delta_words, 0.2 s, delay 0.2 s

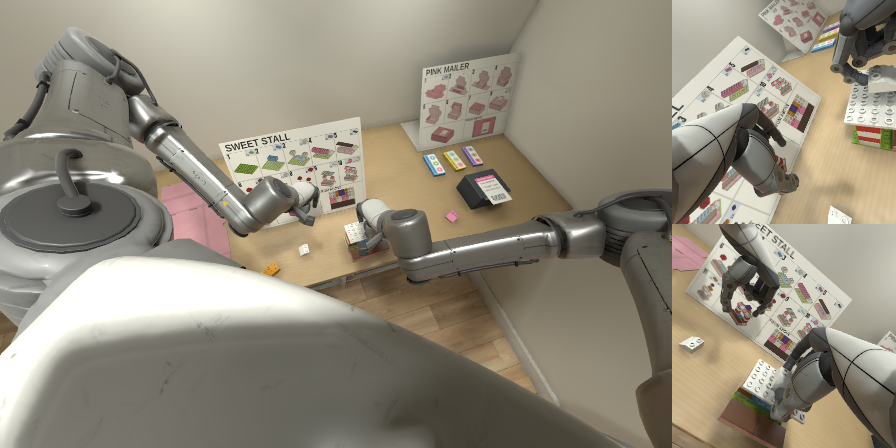R 81 587 309, -3 100 7, -32 -8 94, 15, tips 16 29 122, 18 71 124, 7 48 67, -11 46 60. L -80 599 368, 0 100 -1, -39 -1 -92, 30, tips 13 -19 134, 16 -83 136, 7 -47 80, -11 -44 71. Base. Head 24 61. Camera 722, 0 88 48, 100 0 0

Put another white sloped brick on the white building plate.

R right 1 down 6 tipaway 0 close 15t500509497i500494498m500500501r500500500 L right 0 tipaway 0 open 1t500500500i500500499m500500500r500500500 B500500500 E500500
